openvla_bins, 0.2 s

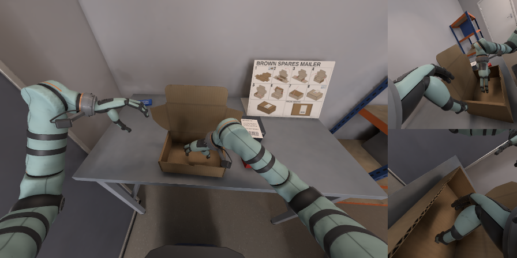R 15 107 528, 2 56 83, -98 -16 12, 72, tips 13 -2 104, 17 81 105, 3 83 105. L -184 -24 419, 51 63 59, -73 68 -8, 60, tips 13 -3 104, 18 -76 105, 3 -75 105. Base. Head 2 35. Camera 490, 0 -70 -72

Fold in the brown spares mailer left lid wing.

128 128 128 128 128 128 196 128 130 128 128 125 128 128 128 128 141 96 134 122 160 101 191 128 128 128 128 128 128 128 128 128 128 128 128 128 128
